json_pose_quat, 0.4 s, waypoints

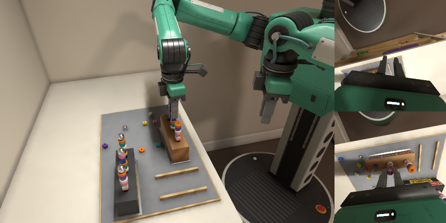R 567 -148 149, 1 1 -100, 31 95 1, 19. L 454 104 240, 1 -1 -100, 71 71 0, 20. Camera 906 372 587, -42 -70 -57, -84 54 -3
{"right": {"position": [0.567, -0.148, 0.149], "rotation": [0.002, 0.159, 0.987, 0.003], "gripper": 0.019}, "left": {"position": [0.454, 0.104, 0.240], "rotation": [0.005, 0.383, 0.924, -0.001], "gripper": 0.020}}

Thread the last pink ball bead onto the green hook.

{"right": {"position": [0.567, -0.147, 0.148], "gripper": 0.032}, "left": {"rotation": [0.006, 0.383, 0.924, -0.001]}}
